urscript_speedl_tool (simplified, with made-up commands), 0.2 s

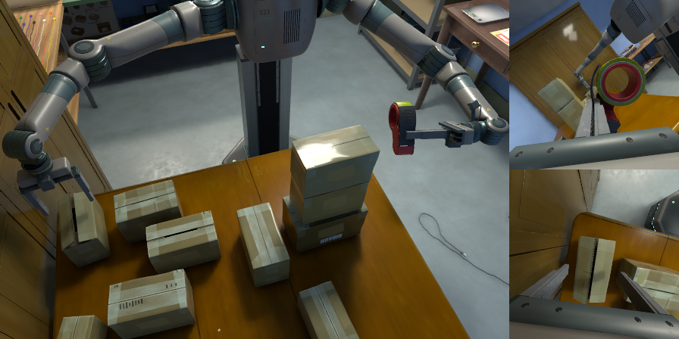R -609 902 638, 0 100 0, 93 0 38, 122. L 447 833 820, -100 1 -1, 0 52 85, 3. Base. Camera 1085, -3 77 64, 100 4 0

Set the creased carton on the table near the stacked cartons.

right: speedl(in_tool([0.000, -0.002, 0.100, 0.00, 0.00, 0.00]), a=5)
right: rq_move(13)
left: speedl(in_tool([0.000, 0.000, 0.000, 0.00, 0.00, 0.00]), a=5)
left: rq_move(255)
set_base([0.000, 0.000, 0.00])
